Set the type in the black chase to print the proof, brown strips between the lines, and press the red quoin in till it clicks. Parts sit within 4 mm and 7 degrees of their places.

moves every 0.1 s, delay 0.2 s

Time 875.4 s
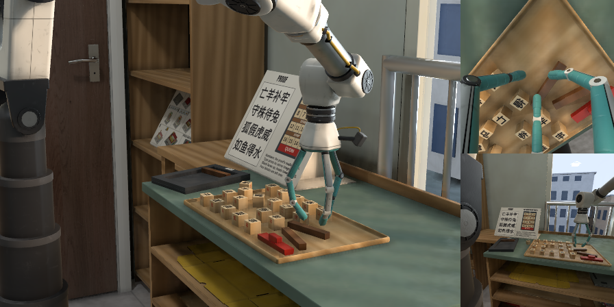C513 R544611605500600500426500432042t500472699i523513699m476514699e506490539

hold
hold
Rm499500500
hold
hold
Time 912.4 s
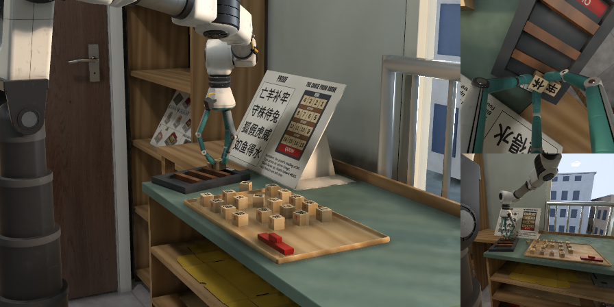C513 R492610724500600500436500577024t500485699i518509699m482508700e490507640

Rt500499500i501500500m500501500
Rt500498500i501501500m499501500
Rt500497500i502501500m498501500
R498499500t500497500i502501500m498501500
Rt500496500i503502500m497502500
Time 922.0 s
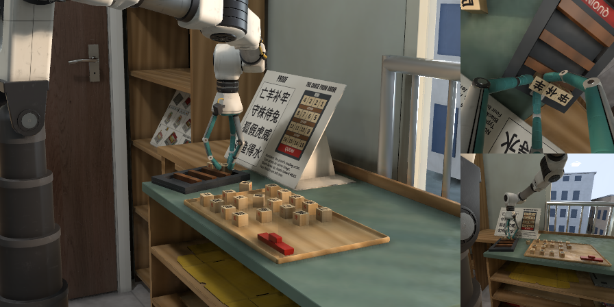C513 R496611719498600502432497573024t500486699i517509700m481510700e495508634

Rt500497500i502502500
Rt500495500i503502500m497502500
Rt500494501m499501500
Rm501500500
hold
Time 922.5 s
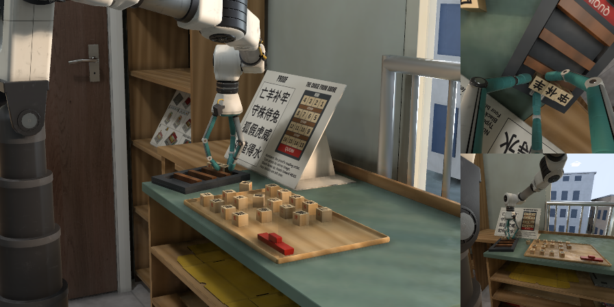C513 R496612720498600502432497573031t500481699i520511700m478512700e494508634

Rt500499500
R498492500
R498481500
R501475493t500496500i503502500m497502500
R506478482500502500500
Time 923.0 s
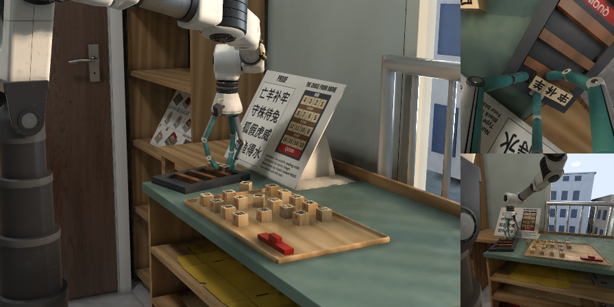C513 R496611720498600502432497573035t500476700i521512700m479512700e494508634

R512486465500504500500
R519491449499505500500
R523494437499506500500
R525495432499506500500e527488440
R525496431499507500500e523488437
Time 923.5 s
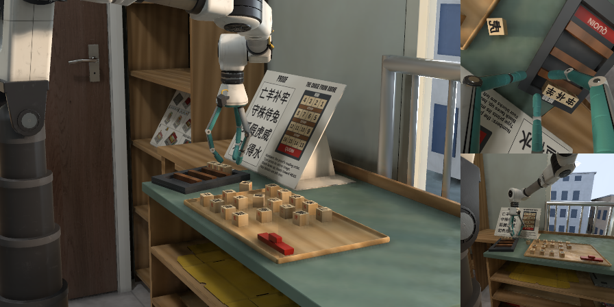C513 R500604708499600502435497576042t500473700i524514700m476513700e502502624

R525497431499507500500e519488438
R524499431499507500500
R525499431499506500500
R525499431499506500500
R525500431499507500500
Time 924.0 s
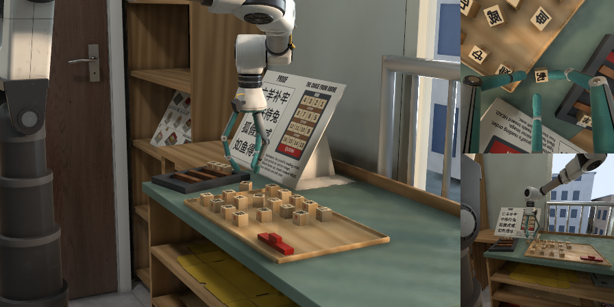C513 R512603679499600502443498582042t500473700i524514700m476513700e512497598

R524501431499507500500
R525502431498507500500
R524503433498506500500e494496443
R523504436499506500500e492494447
R520505444499506500500
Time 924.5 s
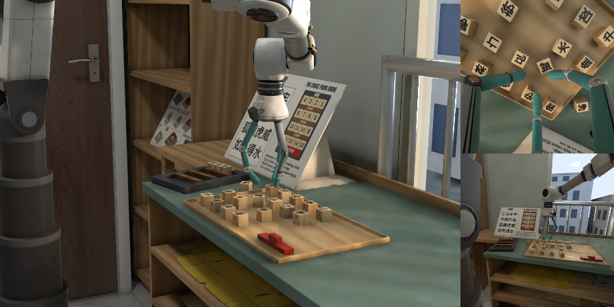C513 R523604650500600501451499587042t500473700i524514700m476513700e514495571

R516505455
R510504470499503499500
R505502484
hold
hold
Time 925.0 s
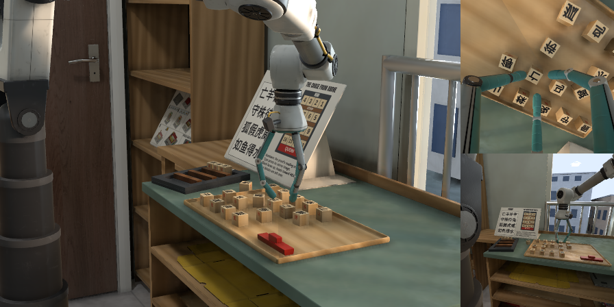C513 R530607630500600500457500590042t500473700i524514700m476513700e510493553

hold
R499507501
R499515501t500503500i497498500m503499500
R499518500t500506500i495497500m505497500
R499515500i495497500m505497500
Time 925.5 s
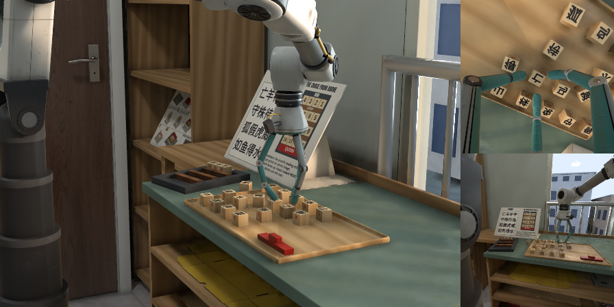C513 R531608629500600500457500590042t500473700i524514700m476513700e510494552

R499508500500501500500t500506500i495497500m505497500
Rt500506500i495497500m505497500
Rt500506500i495497500m505497500
R498499500500500500500t500506500i499500500m501500500
Rt500504499i493497498m506497498
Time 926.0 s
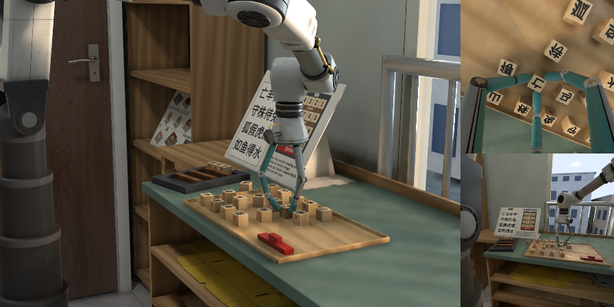C513 R531613629500600500458500591027t500482700i518510700m482510700e510496554

Ri493497497m507497497
Rt500500499i492497497m508497497
Ri494498498m506499498
R499495501t500501499
R499488501
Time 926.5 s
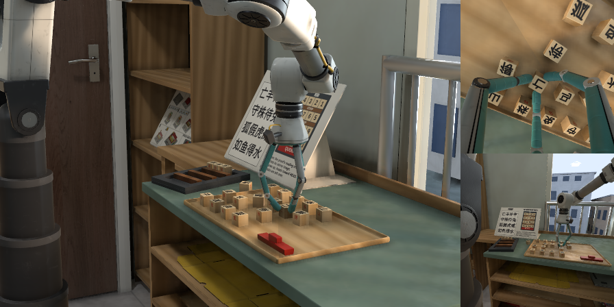C513 R531613629500600500458500591024t500484699i518509700m483509700e510497554

R499479501i493499498
R498472500
R496471507500499500500m507499499
R491477520500498500500
R486484538499496500500m507499498
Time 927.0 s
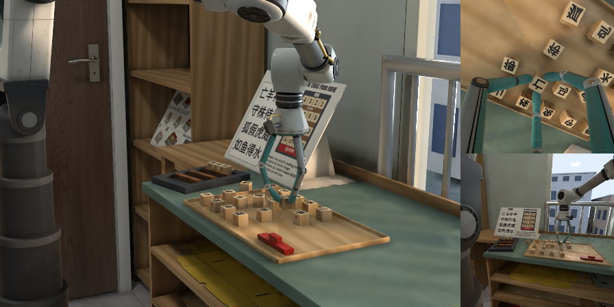C513 R531607629500600500458500591024t500484699i517509700m482509700e510494552

R479489557499495500500e511497547
R475492569499494500500
R473494574500493500500
R472495575500493499500
R471496575501493499500i493499498
